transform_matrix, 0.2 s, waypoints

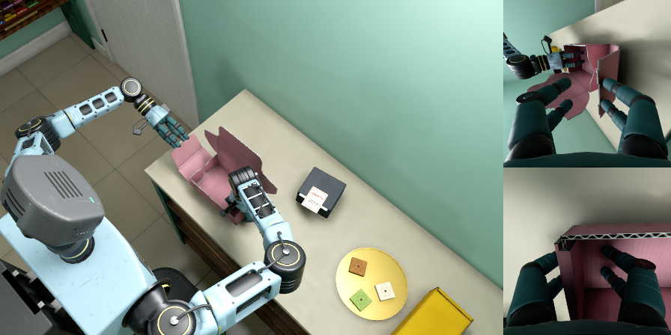R 459 -51 18, 0 0 -100, 2 100 0, 40, tips 18 -28 131, 19 28 131, -19 29 131, -19 -28 131. L 462 233 127, 5 -88 -47, 10 47 -88, 43, tips 19 30 131, 19 -30 131, -19 -30 131, -19 30 131. Base. Camera 104 -404 1270, 34 31 -89, 68 -74 1
right matrix: -1.000 0.021 -0.002 0.459 0.021 1.000 -0.003 -0.051 0.002 -0.003 -1.000 0.018; gripper: 0.040; thumb: 0.018 -0.028 0.131; index: 0.019 0.028 0.131; middle: -0.019 0.029 0.131; ring: -0.019 -0.028 0.131
left matrix: -0.994 0.099 0.046 0.462 0.006 0.472 -0.881 0.233 -0.109 -0.876 -0.470 0.127; gripper: 0.043; thumb: 0.019 0.030 0.131; index: 0.019 -0.030 0.131; middle: -0.019 -0.030 0.131; ring: -0.019 0.030 0.131
base: 0.000 0.000 0.000

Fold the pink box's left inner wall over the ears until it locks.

right matrix: -1.000 0.020 -0.001 0.458 0.021 1.000 -0.021 -0.050 0.001 -0.021 -1.000 0.010; gripper: 0.049; thumb: 0.018 -0.028 0.130; index: 0.019 0.038 0.133; middle: -0.019 0.037 0.133
left matrix: -0.997 0.072 0.033 0.464 0.003 0.448 -0.894 0.283 -0.079 -0.891 -0.447 0.100; thumb: 0.019 0.029 0.131
